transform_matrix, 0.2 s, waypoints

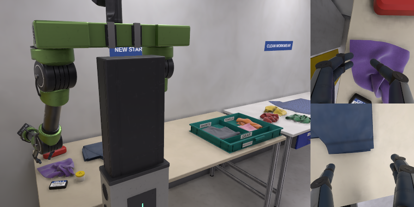R 509 -199 147, 5 -14 -99, 0 -99 14, 126, tips 0 -75 146, 12 74 146, -12 74 147. L 626 283 77, 14 0 -99, 14 -99 2, 38, tips 0 27 145, 12 -28 146, -12 -28 146. Base. Camera -826 326 815, 83 -49 -28, -51 -86 0
right matrix: 0.999 -0.002 0.045 0.509 0.004 -0.990 -0.142 -0.199 0.045 0.142 -0.989 0.147; gripper: 0.126; thumb: 0.000 -0.075 0.146; index: 0.012 0.074 0.146; middle: -0.012 0.074 0.147
left matrix: 0.980 0.139 0.145 0.626 0.140 -0.990 0.002 0.283 0.144 0.019 -0.989 0.077; gripper: 0.038; thumb: 0.000 0.027 0.145; index: 0.012 -0.028 0.146; middle: -0.012 -0.028 0.146
base: 0.000 0.000 0.000

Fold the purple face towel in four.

right matrix: 0.999 -0.002 0.045 0.509 0.004 -0.990 -0.141 -0.199 0.045 0.142 -0.989 0.146; index: 0.012 0.074 0.147
left matrix: 0.979 0.178 0.098 0.639 0.179 -0.984 0.002 0.304 0.097 0.015 -0.995 0.048; gripper: 0.042; thumb: 0.000 0.030 0.145; index: 0.012 -0.029 0.147; middle: -0.012 -0.029 0.147
